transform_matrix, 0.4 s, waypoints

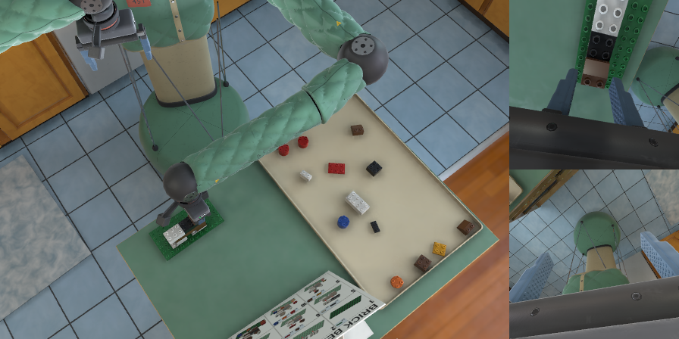R 490 -83 449, 0 0 -100, 0 -100 0, 110. L 754 -12 107, 1 -1 -100, -92 -40 0, 41. Camera 1204 78 1335, -40 7 -91, 22 97 -3
right matrix: 1.000 -0.001 0.004 0.490 -0.001 -1.000 0.000 -0.083 0.004 0.000 -1.000 0.449; gripper: 0.110
left matrix: 0.395 -0.918 0.005 0.754 -0.918 -0.395 -0.005 -0.012 0.007 -0.003 -1.000 0.107; gripper: 0.041

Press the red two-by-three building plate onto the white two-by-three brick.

right matrix: 1.000 -0.001 0.005 0.490 -0.001 -1.000 -0.001 -0.083 0.005 0.001 -1.000 0.450
left matrix: 0.494 -0.870 0.005 0.742 -0.870 -0.494 -0.003 0.058 0.005 -0.003 -1.000 0.123
